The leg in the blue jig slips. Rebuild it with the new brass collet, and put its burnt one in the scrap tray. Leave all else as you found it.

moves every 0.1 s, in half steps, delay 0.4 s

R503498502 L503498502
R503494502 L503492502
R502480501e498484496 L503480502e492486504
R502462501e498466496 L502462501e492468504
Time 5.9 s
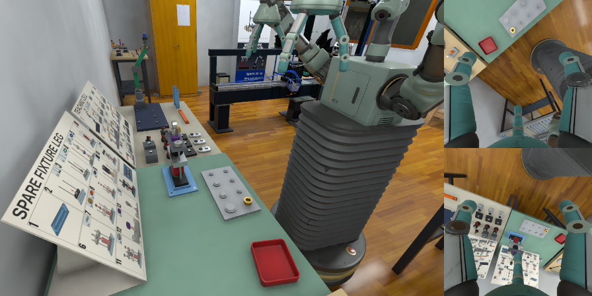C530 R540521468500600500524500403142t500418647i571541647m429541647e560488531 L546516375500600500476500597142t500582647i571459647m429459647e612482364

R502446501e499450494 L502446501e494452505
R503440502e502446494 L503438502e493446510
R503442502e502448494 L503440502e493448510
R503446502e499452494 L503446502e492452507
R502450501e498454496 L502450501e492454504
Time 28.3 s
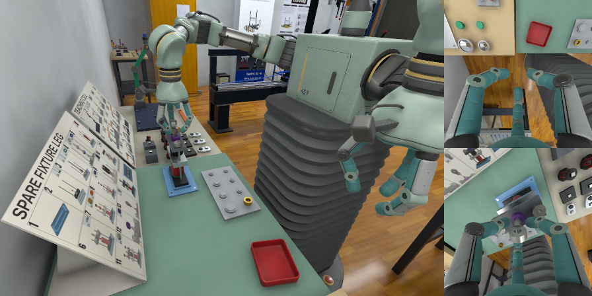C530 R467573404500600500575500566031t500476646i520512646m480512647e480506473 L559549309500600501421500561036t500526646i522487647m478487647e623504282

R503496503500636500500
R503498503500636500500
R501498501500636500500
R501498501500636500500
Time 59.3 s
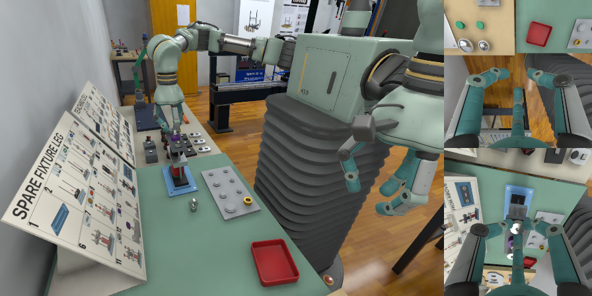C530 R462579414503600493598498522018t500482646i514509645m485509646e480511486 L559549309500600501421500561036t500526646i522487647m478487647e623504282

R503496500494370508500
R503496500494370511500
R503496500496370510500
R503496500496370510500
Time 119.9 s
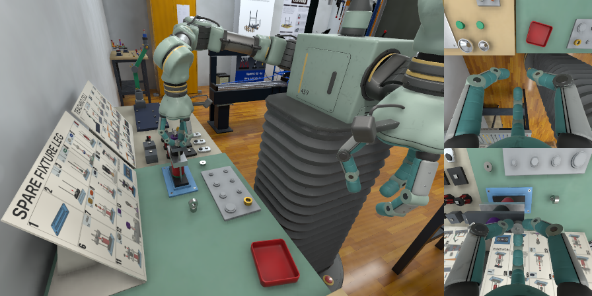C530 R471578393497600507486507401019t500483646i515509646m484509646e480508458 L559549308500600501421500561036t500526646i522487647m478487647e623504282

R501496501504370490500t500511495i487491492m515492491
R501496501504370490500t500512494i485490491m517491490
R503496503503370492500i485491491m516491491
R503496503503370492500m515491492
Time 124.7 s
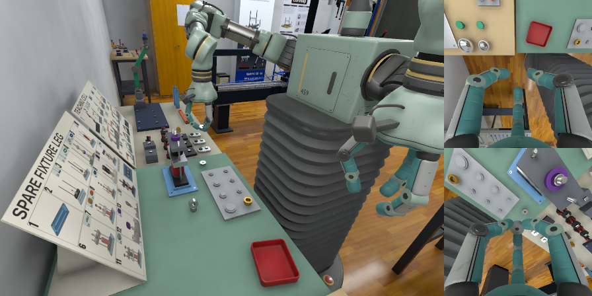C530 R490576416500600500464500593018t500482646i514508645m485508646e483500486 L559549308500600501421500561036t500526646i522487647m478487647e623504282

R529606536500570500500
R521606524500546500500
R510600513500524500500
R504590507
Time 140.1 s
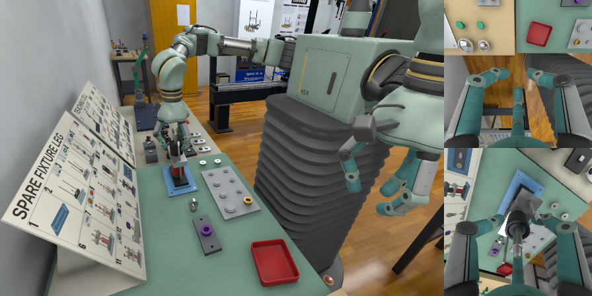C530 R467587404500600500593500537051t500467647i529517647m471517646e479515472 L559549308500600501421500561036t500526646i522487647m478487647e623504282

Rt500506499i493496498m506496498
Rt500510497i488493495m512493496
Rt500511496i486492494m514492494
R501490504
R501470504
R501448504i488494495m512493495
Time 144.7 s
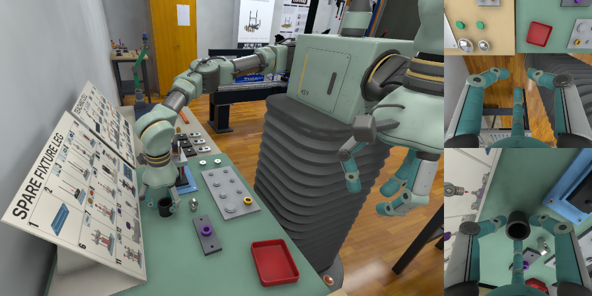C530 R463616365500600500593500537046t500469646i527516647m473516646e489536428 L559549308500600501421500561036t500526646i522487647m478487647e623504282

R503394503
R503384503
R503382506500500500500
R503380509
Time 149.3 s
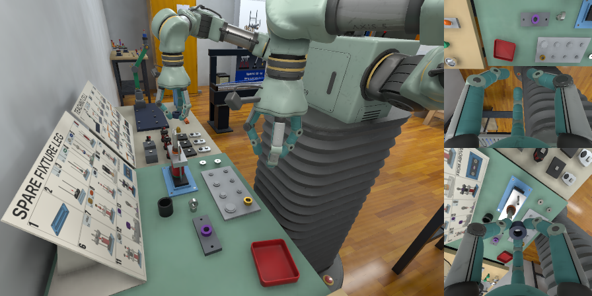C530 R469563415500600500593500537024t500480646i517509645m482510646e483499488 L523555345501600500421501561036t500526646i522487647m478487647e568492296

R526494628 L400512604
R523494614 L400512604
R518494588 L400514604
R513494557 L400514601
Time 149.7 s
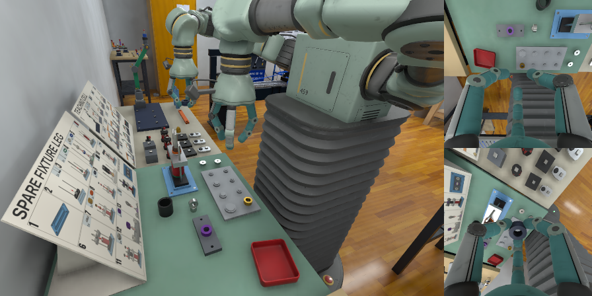C530 R472562440500600499593501537024t500480646i517509645m482510646e491501512 L504558365501600500421501561036t500526646i522487647m478487647e547492314

R508496526 L400514601
R504496507 L406518596
L421534582
L442552558
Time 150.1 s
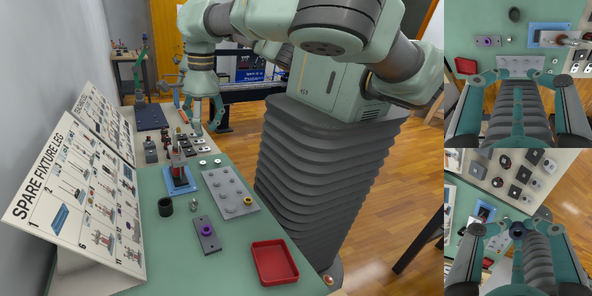C530 R476561460500600499593500537024t500480646i516509645m482510646e500504527 L486560384501600500421501561036t500526646i522487647m478487647e531495336

L470566532
L490572510
L501574499
L504572496
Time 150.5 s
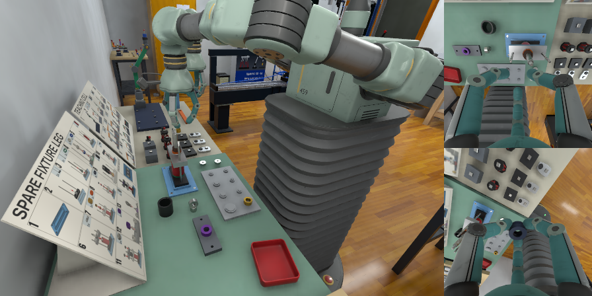C530 R476561462500600500593500537024t500480646i516509645m482510646e501504528 L469566402501600500421501561036t500526646i522487647m478487647e523502359

L503560497
L503550497
L504536499
Ri491497496m510494495 L504528499
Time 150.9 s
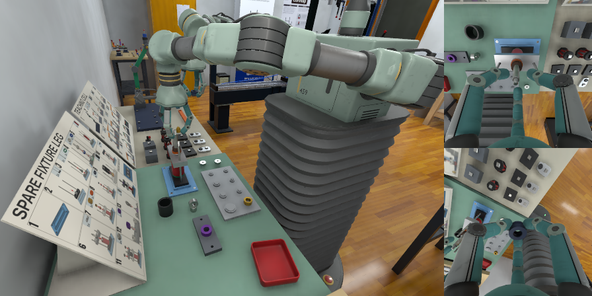C530 R476561462500600500593500537024t500480646i516509645m482510646e501504528 L466579404500600500421500561036t500526646i522487647m478487647e521511360

hold
hold
hold
L504498499
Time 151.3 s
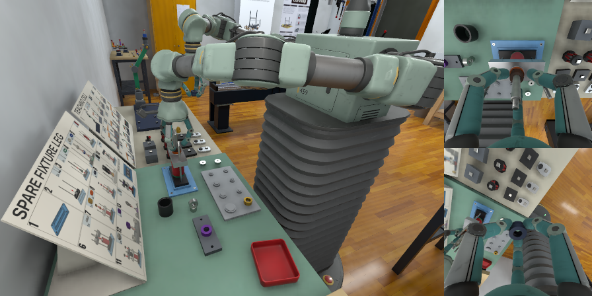C530 R476561462500600500593500537024t500480646i516509645m482510646e501504528 L466588404500600500421500561036t500526646i522487647m478487647e520516360

hold
hold
hold
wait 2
R506498497 L504496496
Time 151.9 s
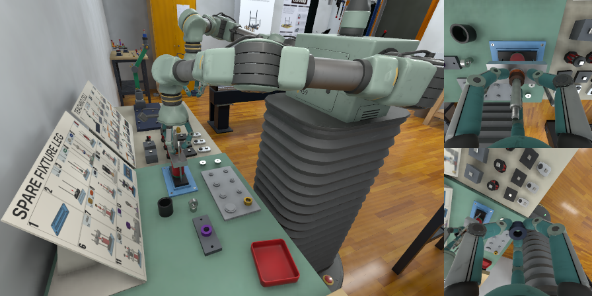C530 R476561462500600500593500537024t500480646i516509645m482510646e501504528 L466590404500600500421500561036t500526646i522487647m478487647e520517360

R504498496 L506496494
hold
R503496497
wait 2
Lt500492500i495503500m505503500
Lt500490500
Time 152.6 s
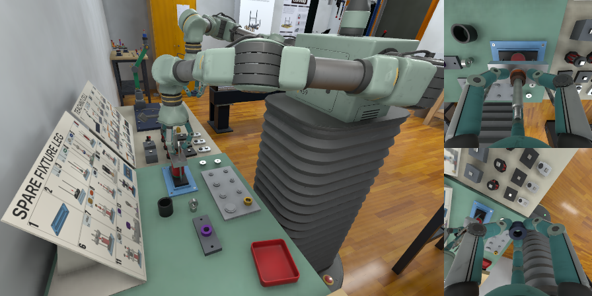C530 R476561462500600500593500537024t500480646i516509645m482510646e501504528 L466590403500600500421500561036t500526646i522487647m478487647e520517359

Ri491498496 Lt500495500i495503500m505503500
Lt500496500i495503500m505503500
Lt500498499i497501498m503502498
Lt500494497i494503496m507504496
Lt500493497i492504496m508505496
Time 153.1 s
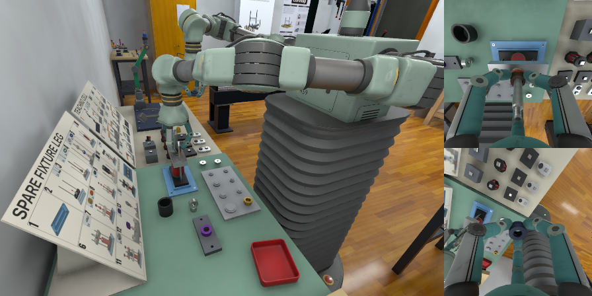C530 R476561462500600500593500537024t500480646i516510645m482510646e501504528 L466590404500600500421500561025t500519647i518490647m481489647e520517360

hold
L504486499t500494498i493504497
L504464499
L504440499
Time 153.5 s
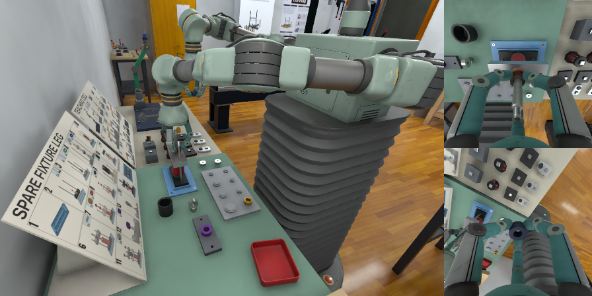C530 R476561462500600500593500537024t500480645i516510645m482510646e501504528 L466590404500600500421500561022t500518646i517490646m483490646e520517360

L504426499
L504420499
L503416500
Ri491497497m511495495 L512420489
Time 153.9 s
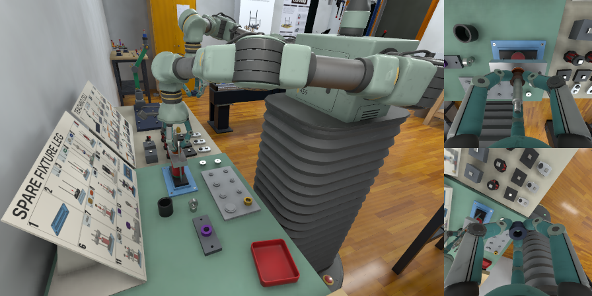C530 R476561462500600500593500537024t500480645i516510645m482510646e501504528 L466585404500600500421500561022t500517646i516490646m483490647e521514359

L527432474
L549460444
L571496418
L587526400e535512369
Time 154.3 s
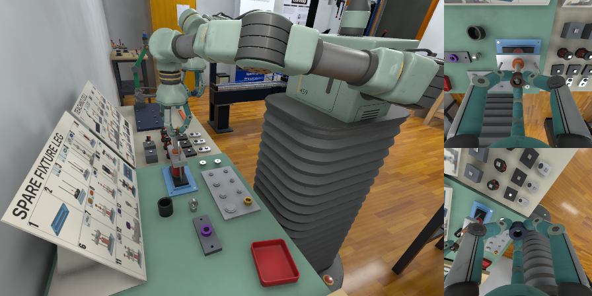C530 R476561462500600500593500537024t500480645i516510645m482510646e501504528 L467571403500600500421500561022t500517646i516490646m483490647e522504360

L594540396e544518369
Rt500506498i491496495 L594542396t500493497i493505497m509506496e551522377
L594538396i492506496m510506495e559516385
L595540397t500492496i490507495m510507495e564522391
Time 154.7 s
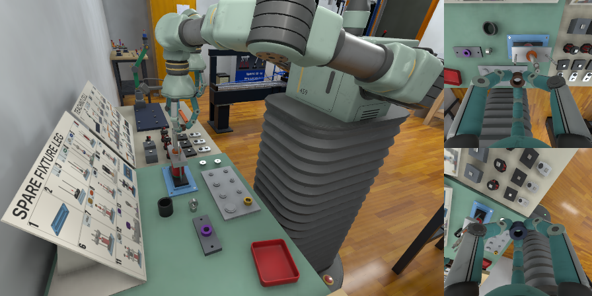C530 R476561462500600500593500537024t500480645i516510646m482511646e501504527 L477568391499600500421500561022t500517646i516490646m483490647e528500341

L595540397500502497500i490506495e571524395
L594540396
R503496497501500501500 L593540394
L593540394t500495498i494504497m506504497
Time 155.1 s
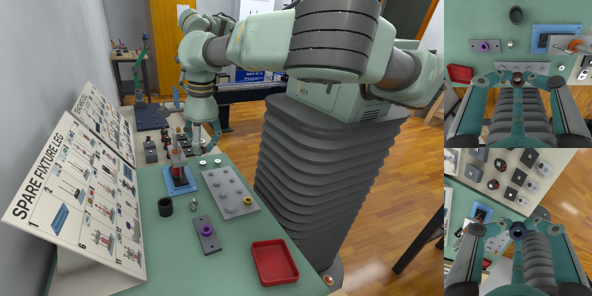C530 R476561462500600500593500537023t500480646i516510645m482511646e501504528 L494576372499600500421499561021t500517646i517491646m483490646e539503319

L594540396
L594540396
L595540397
L591540401
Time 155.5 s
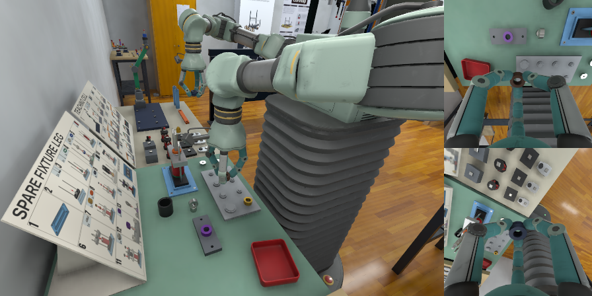C530 R476561461500600500593500537023t500480646i516510645m482511646e501504528 L510584353500600500422500562022t500517646i517491646m483490646e554508301

L585538407
L565536426
L542536454
R501498501 L520534481
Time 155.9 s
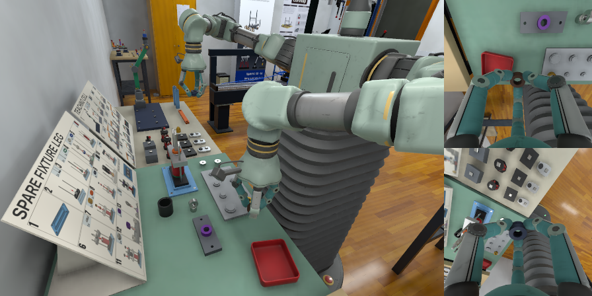C530 R476561461500600500593500537023t500480646i516510645m482511646e501504528 L527591335500600500422500562022t500518646i517491646m483490646e575512287

L506530494
Ri491497497m511494495 L501522501
L501510501
hold
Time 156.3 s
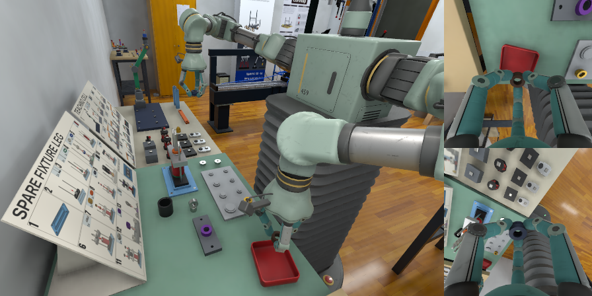C530 R476561461500600500593500537023t500480646i516510645m482511646e501504527 L536598324500600500422500562022t500518646i517491646m483490646e587517282

hold
hold
hold
hold
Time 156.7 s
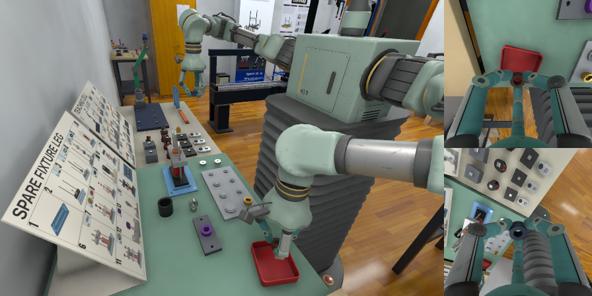C530 R476561461500600500593500537024t500480646i516510646m482511646e501504528 L536601324501600500422501562022t500518646i517491646m483490646e587518282

hold
L499498501
hold
L500498503
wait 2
Lt500494497m506505497
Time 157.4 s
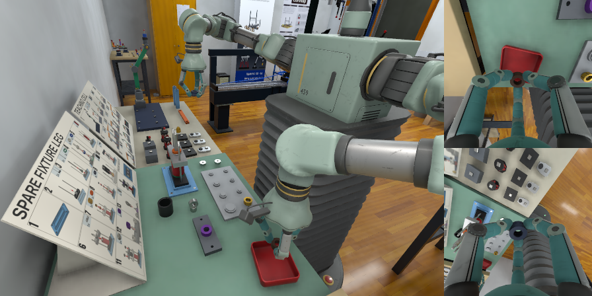C530 R476561461500600500593500537024t500480646i516510646m482511646e501504528 L535601324501600500422501562022t500518646i517491646m483490646e587518283

hold
L501508501
L501530501
L501550501
L503562503
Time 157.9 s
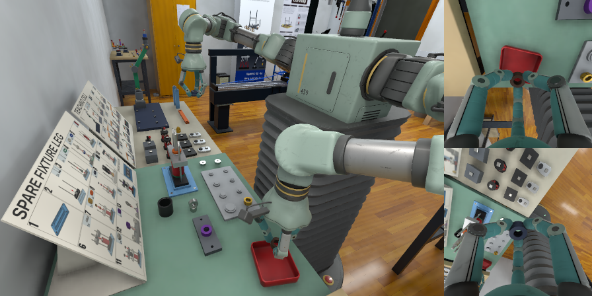C530 R476561461500600500593500537024t500480646i516510646m482511646e501504528 L535601325501600500422501562022t500518646i517491646m483490646e586518283

L501562501e484534504
L503558500500500503500e486532505
L503546500e486522505
Re499494496 L504536501e491520505
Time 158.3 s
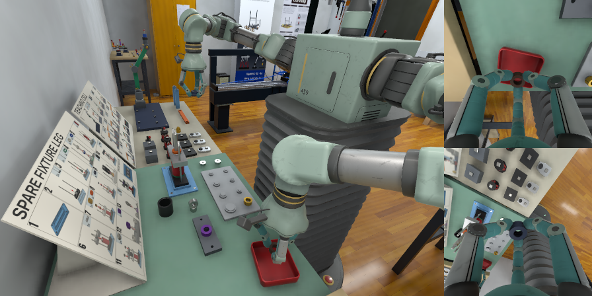C530 R476561461500600500593500537024t500480646i516510646m482511646e501504528 L535609325501600500422501562022t500518646i517491646m483490646e585523283

Rt500505498i490498496m511493495 L501520501
L501508501
hold
hold
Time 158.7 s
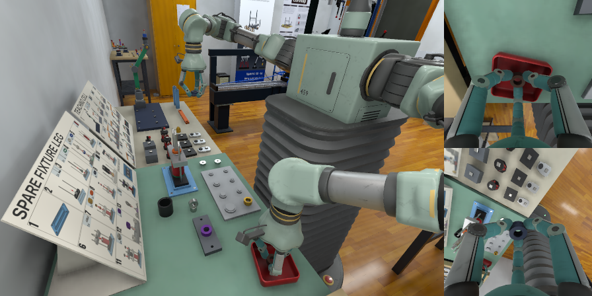C530 R476561461500600500593500537024t500480646i516510646m482511646e501504528 L535619325500600500422500562022t500518646i517491646m483490646e582527284

hold
Lt500497499i497502499m503503499
Lt500499500i499500500m501500500
Lt500501500i501499500m499499500
Lt500503500i502499500m497499500
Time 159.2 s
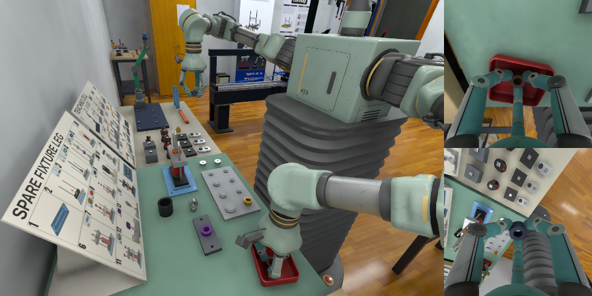C530 R476561461500600500593500537024t500480646i516511646m482511646e501503527 L535620325500600500422500562022t500518646i517491646m483490646e582528284

Li502499500m497499500
hold
Lt500501500m500499500
Ri491496496m511494495
L503488500
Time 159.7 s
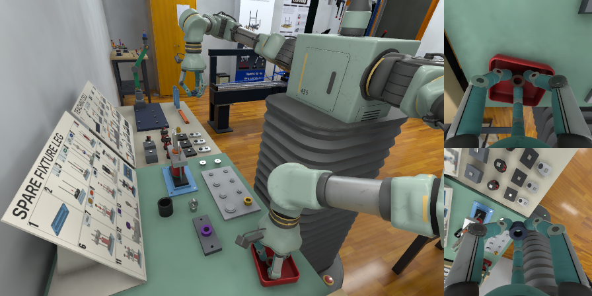C530 R476561461500600500593500537024t500480646i516511646m482511646e501503527 L535620325500600500422500562028t500521646i519490647m480489647e582528284

L503470500
L501448501t500501500
L500432506i501499500
L497432528t500501500
L490446565t500501500
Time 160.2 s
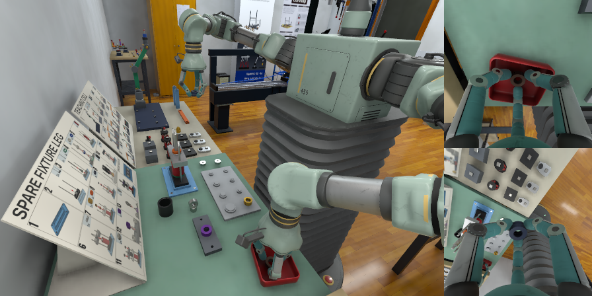C530 R476561461500600500593500537024t500480646i516510646m482511646e501503527 L535618325500600500422500562029t500522646i519489647m480488647e583527284

L484466599
L478478618
L478486627
L479490628e384508567
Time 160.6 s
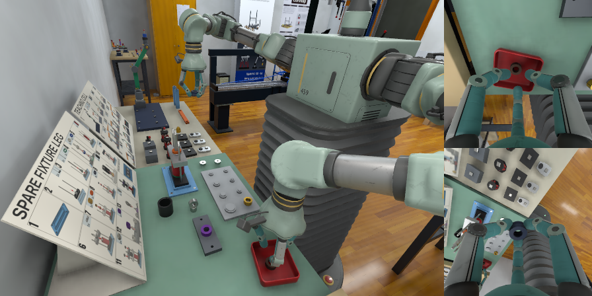C530 R476561461500600500593500537024t500480646i516510646m482511646e501503527 L535607329499600500422500562030t500523647i520489647m480488647e582522284

Rt499505498m512494494 L481492624
L482492617
L485492597
Rt499505498m511495495 L490494573
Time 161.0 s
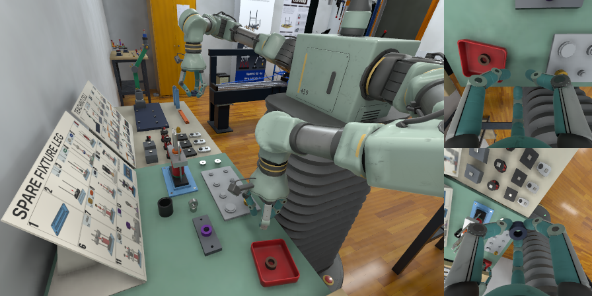C530 R476561461500600500593500537024t500480646i516510646m482511646e501503527 L530605351500600500422500562031t500523647i520488647m480488647e562523293

L495494544
hold
L501496504
hold
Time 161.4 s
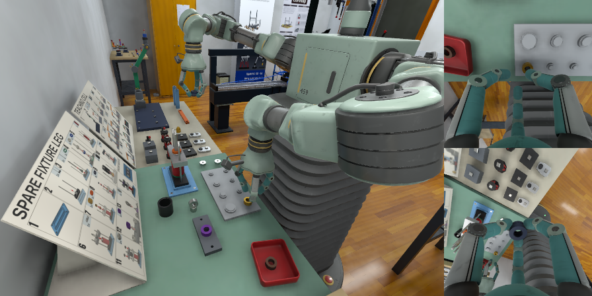C530 R476561462500600500593500537024t500480646i516510646m482511645e501503527 L527604370500600499422500562031t500523647i520488647m480488647e546524306

hold
hold
hold
hold
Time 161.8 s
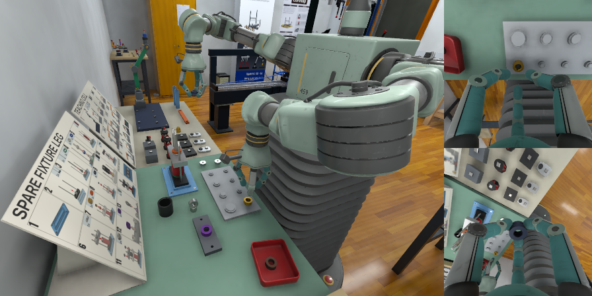C530 R476561461500600500593500537024t500480646i516510646m483511645e501503527 L527603373500600500422500562031t500523647i520488647m480488647e544525308

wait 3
Rt499505498m510493495 L503498497
hold
hold
L504498499
hold
hold
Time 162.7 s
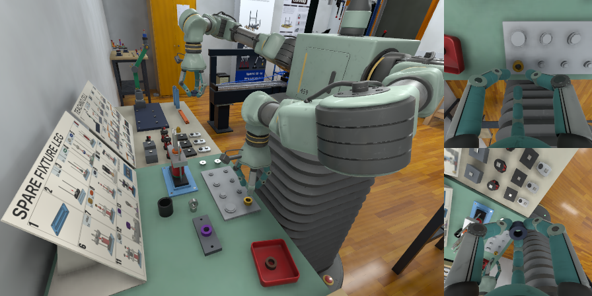C530 R476561462500600500593500537024t500480646i516510646m482511645e501503528 L527603372500600500422500562031t500523647i520488647m480488647e545525308

L503514500t500503500i502499500m497499500
L501532499500498500500
L500548500t500502500i502499500m498499500
L501552499
L503546500
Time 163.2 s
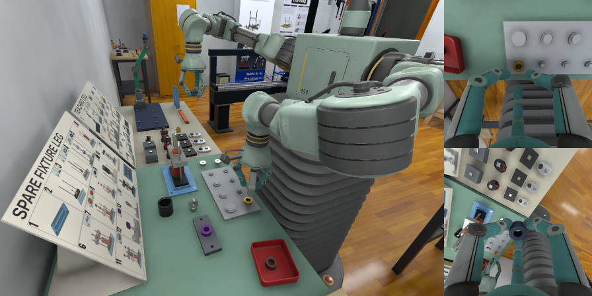C530 R476561462500600500593500537024t500480646i516510646m482510645e501503528 L527604372500600500422500562032t500524647i521488647m480488647e545525308

L503536500
L503526500
L503520500
L503512500
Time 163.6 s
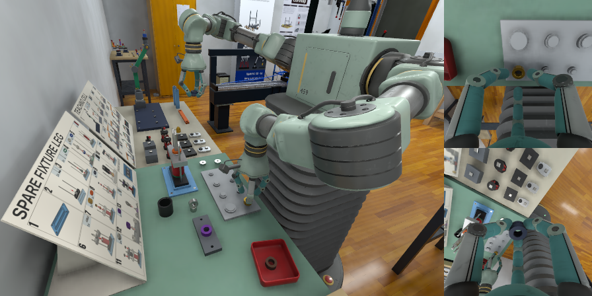C530 R476561462500600500593500537024t500480646i516510646m482510645e501503528 L527613372500600500421500561036t500526647i523487647m478487647e544532308

hold
hold
hold
hold
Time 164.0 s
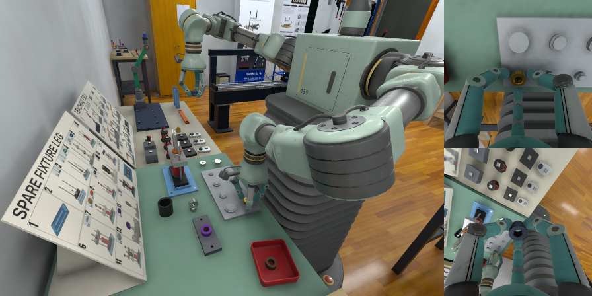C530 R476561462500600500593500537024t500480646i516510646m482510645e501503528 L527617373500600500421500561036t500526647i523487647m478487647e544535309

Lt500492500i495503500m505503500
Lt500490500
Lt500495500i495503500m505503500
Lt500496500i495503500m505503500
L503498497t500497499i497502499m503502499
Lt500494497i493504496m507504496
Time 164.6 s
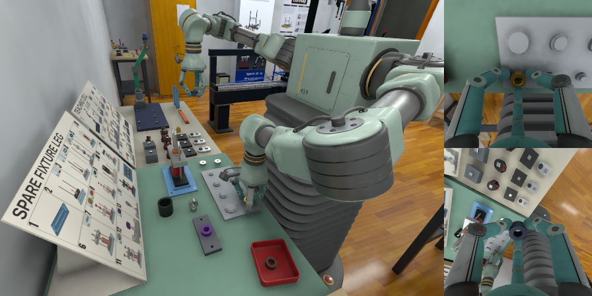C530 R476561462500600500593500537024t500480646i516510646m482510645e501503528 L527618373500600500421500561027t500520647i519489647m481489647e544535309

Lt500491496i489506494m511506494
hold
L503486500t500491496
L503466500
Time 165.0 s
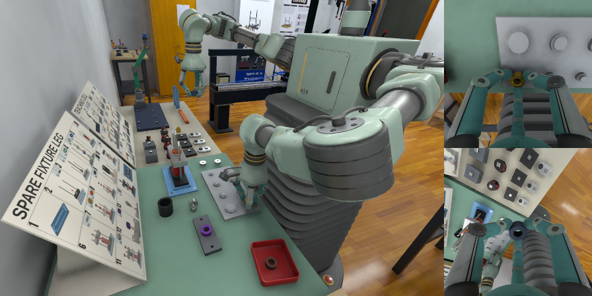C530 R476561462500600500593500537024t500480646i516510646m482510645e501503528 L527617373500600500421500561022t500518647i517491647m483490647e544535309

Rt499505498m511495495 L501442499
L501426499
L501410499
L503398500
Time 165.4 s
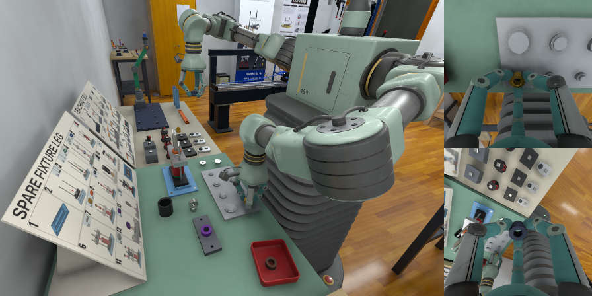C530 R476561462500600500593500537024t500480646i516510646m482510645e501503528 L527616373500600500421500561021t500517646i517491646m484491646e544534309

L501390501
L499388501
L489388505
L474390514
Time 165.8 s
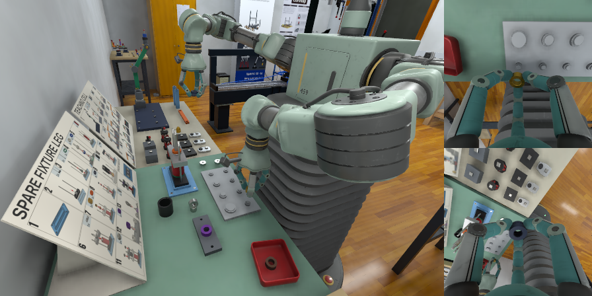C530 R476561462500600500593500537024t500480646i516510646m482511645e501503528 L526601372500600500421500561021t500517646i517491646m484491646e545523307

L453400526
L429416538
L408438549
L394462554
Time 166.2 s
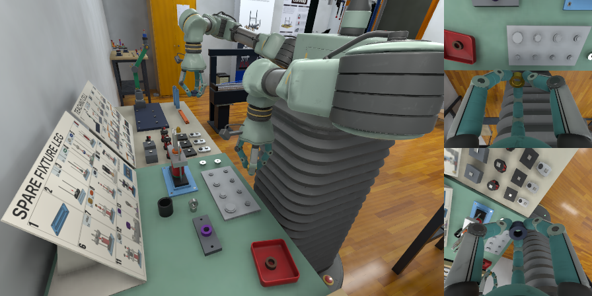C530 R476561462500600500593500537024t500480646i516510646m482511645e501503528 L524581373500600500421500561021t500517646i517491646m484491646e546509308

L387480559
L384492559
L383496560
L383498560
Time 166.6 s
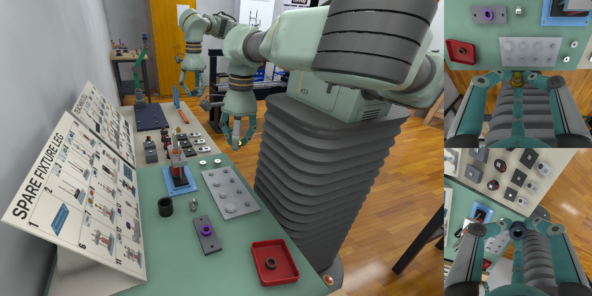C530 R476561462500600500593500537024t500480646i516510646m482511645e501503527 L509569382500600500421500561021t500517646i517491646m484491646e539501319

L386498560
L391500557
L408500549
L431498535
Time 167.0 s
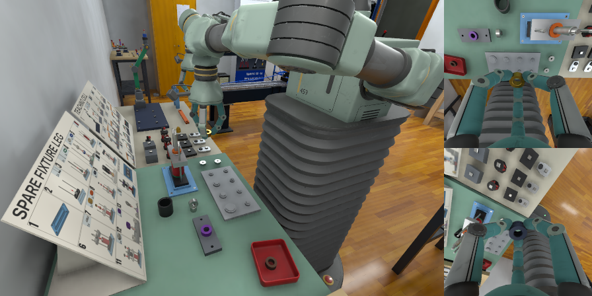C530 R476561462500600500593500537024t500480646i516510646m482511645e501503527 L487568393501600500421501561021t500517646i517491646m484491646e529501337

L459498520
Li490507494m509505495
Rt499505498i490497495m510494495 L497498500
hold
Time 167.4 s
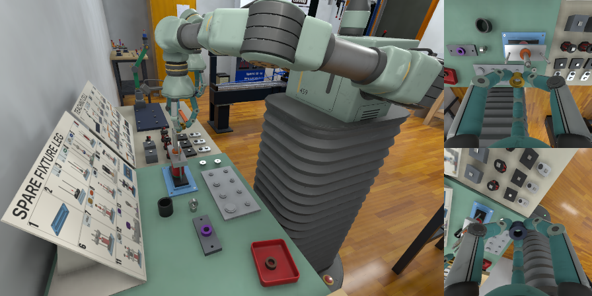C530 R476561462500600500593500537024t500480646i516510646m482511645e501503527 L469568402501600500421501561021t500517646i517491646m484491646e523504356

hold
hold
hold
hold
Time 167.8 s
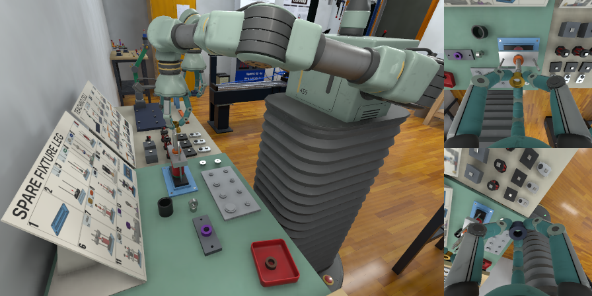C530 R476561461500600500593500537024t500480646i516510645m482511645e501503527 L467568403500600500421500561021t500517646i517491646m484491646e522504360

hold
hold
L504500501
L503504503
L503510506
